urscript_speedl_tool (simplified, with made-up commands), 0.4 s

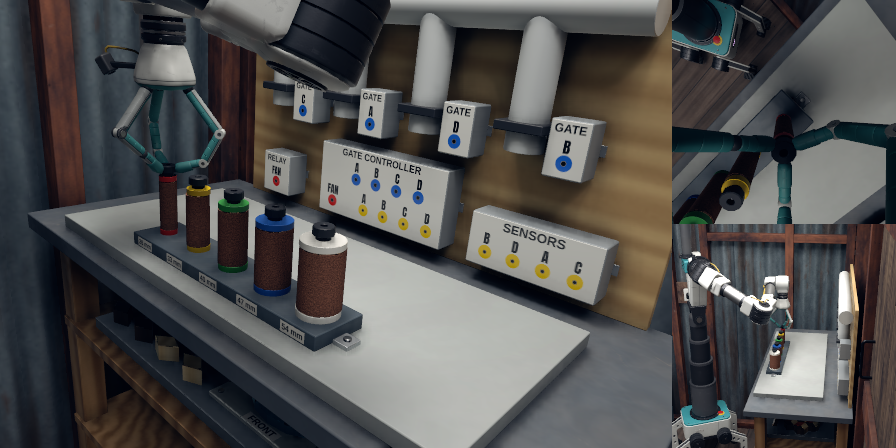R -237 224 781, 0 100 1, 48 0 88, 20, tips 0 -16 166, 15 8 166, -14 9 166. Base. Camera 1196, 2 32 95, 100 -7 0

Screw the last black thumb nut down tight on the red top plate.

speedl(in_tool([-0.004, -0.002, -0.001, 0.00, -0.01, 1.30]), a=5)
rq_move(248)
set_thumb([0.000, 0.009, -0.006])
set_index([-0.010, -0.002, -0.007])
set_middle([0.007, -0.004, -0.007])
set_base([0.000, 0.000, 0.000])
